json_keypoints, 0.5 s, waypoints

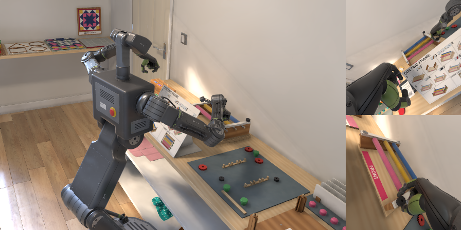R 612 -126 927, 0 0 -100, 96 29 0, 3, tips 1 34 125, 30 59 125, 7 45 70, -10 41 62, -22 41 56. L 400 269 1168, 0 -1 -100, -96 27 0, 16, tips 17 -26 107, 17 -69 108, 6 -44 74, -10 -40 66, -22 -39 60. Base. Camera -839 -1244 1857, 62 65 -44, 74 -67 6
{"right": {"points": [611.9, -126.3, 1046.7, 600.5, -129.5, 926.7, 622.6, -122.7, 926.7], "thumb": [1.2, 33.6, 124.5], "index": [29.6, 58.8, 124.7], "middle": [6.7, 44.6, 70.5], "ring": [-9.8, 41.0, 62.3], "little": [-21.9, 40.9, 55.9]}, "left": {"points": [400.0, 269.9, 1287.6, 382.7, 273.7, 1167.6, 416.9, 264.1, 1167.6], "thumb": [16.8, -25.8, 106.6], "index": [16.9, -68.9, 108.1], "middle": [6.4, -43.8, 73.8], "ring": [-9.9, -40.3, 66.0], "little": [-21.6, -39.1, 59.9]}, "base": [0.0, 0.0, 0.000]}

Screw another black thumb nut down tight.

{"right": {"points": [612.0, -126.4, 1046.7, 602.1, -129.1, 926.8, 621.2, -123.2, 926.7], "thumb": [13.3, 35.3, 123.6], "index": [20.3, 57.2, 123.2], "ring": [-9.8, 41.0, 61.9], "little": [-21.5, 40.9, 55.6]}, "left": {"points": [400.0, 269.8, 1287.6, 382.6, 273.7, 1167.6, 416.9, 264.1, 1167.6], "thumb": [16.7, -25.8, 106.6], "index": [17.0, -68.6, 108.2], "middle": [6.5, -43.9, 73.9], "ring": [-10.0, -39.7, 65.7], "little": [-20.6, -39.1, 59.4]}}
